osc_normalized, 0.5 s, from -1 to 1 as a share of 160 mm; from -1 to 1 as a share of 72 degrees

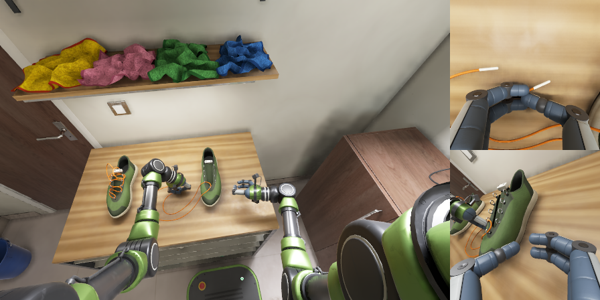R 498 -123 961, 63 59 -50, 42 -80 -42, 13, tips 0 -16 129, 12 14 131, -12 14 131. L 545 155 883, 0 0 -100, -8 -100 0, 0, tips 0 3 127, 12 -3 129, -12 -2 129. Base. Camera 107 -11 1785, 59 -9 -80, -15 -99 0

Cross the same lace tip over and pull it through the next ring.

[0.000, 0.000, 0.000, 0.000, 0.000, 0.000, 0.80, 0.000, 0.000, 0.000, 0.000, 0.000, 0.000, 0.000, 0.000, 0.000, -0.007, -0.092, 0.674, -0.031, -0.065, -0.112, 1.00, 0.000, 0.000, 0.000, 0.000, 0.000, 0.000, 0.000, 0.000, 0.000, 0.000, 0.000, 0.000]
